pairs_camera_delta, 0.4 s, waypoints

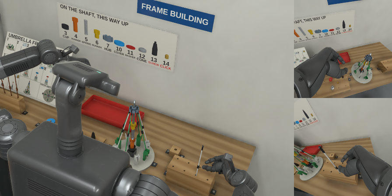R 236 264 1512, -74 18 65, 50 -50 71, 4, tips 15 33 124, 15 61 125, 7 43 74, -10 40 66, -22 39 59. L -226 -64 1524, 42 82 38, -36 54 -76, 6, tips 15 -32 124, 15 -62 126, 6 -44 74, -10 -40 66, -22 -39 60. Base. Camera 1247, 6 -80 -59

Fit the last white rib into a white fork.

R: position x=-10 y=+9 z=-7 rotation rx=-0.1 ry=+0.3 rz=+2.1 grip=+1 thumb thumb_x=+0 thumb_y=+0 thumb_z=+0 index index_x=+0 index_y=-1 index_z=+0 middle middle_x=+0 middle_y=+0 middle_z=+0 ring ring_x=+0 ring_y=+0 ring_z=+0 little little_x=+0 little_y=+0 little_z=+0 | L: position x=+0 y=+0 z=+0 rotation rx=-0.1 ry=+0.0 rz=+0.0 grip=-1 thumb thumb_x=+0 thumb_y=+0 thumb_z=+0 index index_x=-1 index_y=+0 index_z=+0 middle middle_x=+0 middle_y=+0 middle_z=+0 ring ring_x=+0 ring_y=+0 ring_z=+0 little little_x=+0 little_y=+0 little_z=+0 | base forward=+0 left=+0 turn_left=+0.0
